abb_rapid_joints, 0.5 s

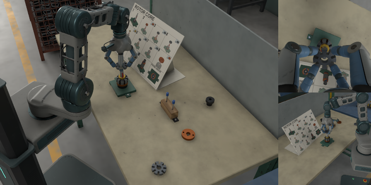R joints 76 -81 4 112 0 64 -32, 427 -130 148, 0 0 -100, 79 61 0, 51, tips 0 -35 155, 35 0 156, 0 35 156, -35 0 156. Torso joints 594. Base. Camera -470 -881 1024, 60 43 -67, 58 -81 0
MoveAbsJ [76.0,-81.3,4.2,112.2,-0.2,63.5,-32.5], vmax, fine, tool0;
g_MoveTo 51.0;
Set_thumb [0.0,-35.1,155.2];
Set_index [34.9,0.0,155.7];
Set_middle [0.0,34.9,155.8];
Set_ring [-35.0,0.0,155.9];
Set_torso [593.9];
Set_base [0.0,0.0,0.0];

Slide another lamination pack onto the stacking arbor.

MoveAbsJ [76.3,-81.5,7.1,116.0,-0.2,56.8,-32.1], vmax, fine, tool0;
g_MoveTo 36.3;
Set_thumb [0.0,-7.8,142.6];
Set_index [-8.2,0.0,130.8];
Set_middle [0.0,-7.4,130.8];
Set_ring [8.5,0.0,130.9];
